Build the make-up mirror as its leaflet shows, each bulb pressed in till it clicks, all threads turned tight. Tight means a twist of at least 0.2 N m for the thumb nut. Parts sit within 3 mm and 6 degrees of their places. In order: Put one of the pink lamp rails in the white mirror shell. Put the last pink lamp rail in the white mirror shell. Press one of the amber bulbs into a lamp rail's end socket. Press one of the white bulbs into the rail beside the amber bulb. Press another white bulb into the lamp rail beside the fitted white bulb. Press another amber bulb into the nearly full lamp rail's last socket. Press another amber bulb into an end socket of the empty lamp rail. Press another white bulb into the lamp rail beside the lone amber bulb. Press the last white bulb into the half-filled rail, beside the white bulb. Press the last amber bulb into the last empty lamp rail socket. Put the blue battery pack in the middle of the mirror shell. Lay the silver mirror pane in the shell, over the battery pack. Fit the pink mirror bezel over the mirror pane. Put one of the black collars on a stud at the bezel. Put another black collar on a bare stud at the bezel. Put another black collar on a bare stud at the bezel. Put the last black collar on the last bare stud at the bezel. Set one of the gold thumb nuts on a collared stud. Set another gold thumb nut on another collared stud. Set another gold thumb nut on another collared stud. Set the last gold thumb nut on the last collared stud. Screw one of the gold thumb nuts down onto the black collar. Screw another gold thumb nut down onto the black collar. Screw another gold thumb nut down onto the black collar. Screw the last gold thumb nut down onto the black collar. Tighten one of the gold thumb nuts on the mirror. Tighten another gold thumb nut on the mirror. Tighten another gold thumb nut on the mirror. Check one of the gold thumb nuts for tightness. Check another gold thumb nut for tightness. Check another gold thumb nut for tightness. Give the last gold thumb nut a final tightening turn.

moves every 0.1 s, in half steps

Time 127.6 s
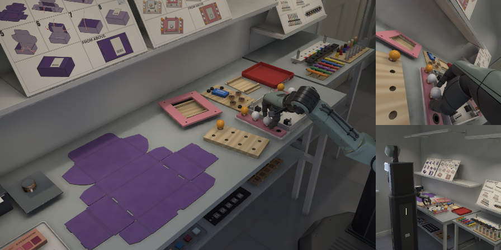C535 R570695538494596527475472593024t520527649i519587650m508552589r487548579e655696481

R500488500
R500470500
R486460499500494500500t500499500
R467460500500484500500t500501500
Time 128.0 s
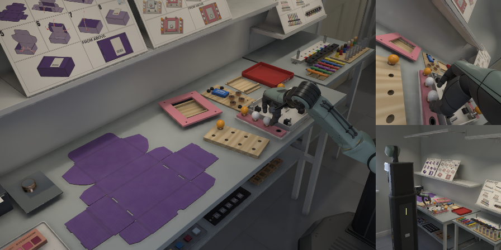C535 R569690538493596527473472592026t519524649i519587650m508552589r487548579e652696482

R445472500500474500500
R427488500498468500500
R418498501498464502500
R416500500500462502500
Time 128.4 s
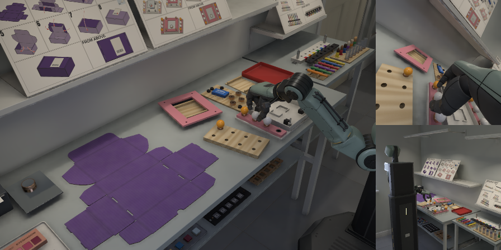C535 R554686538488596524453473584025t519525649i519587650m508552589r487548579e644694485

R417500498500462502500
R417500498500462502500
R420500501500462502500
R422500501499464504500
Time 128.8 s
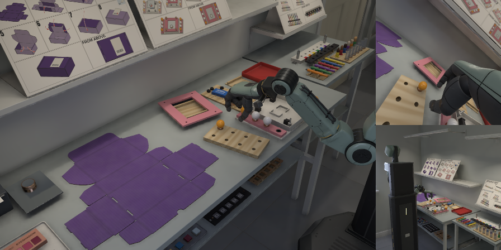C535 R535686537482596520431474567025t519525649i519587650m508552589r487548579e636691489

R437500500499470504500
R455500500499480504500
R476500499500488502500
hold
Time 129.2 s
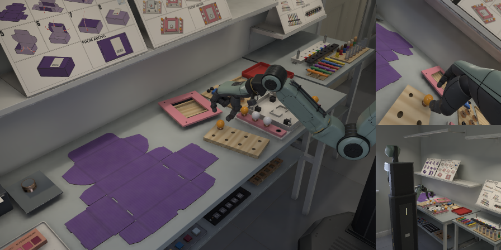C535 R525686537478596516421473555025t519525649i519587650m508552589r487548579e631688492

R500502500
hold
hold
hold
hold
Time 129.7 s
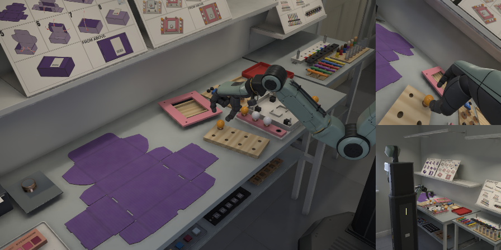C535 R525687537478596516421473555025t519525649i519587650m508552589r487548579e631688492

R500512498
R498524498
R498534498
R500538500
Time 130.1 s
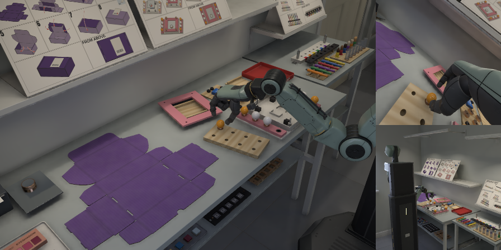C535 R524691537478596516421473555025t519525649i519587650m508552589r487548579e633689491

R502532500500500502500
R500522500
R500512500
hold
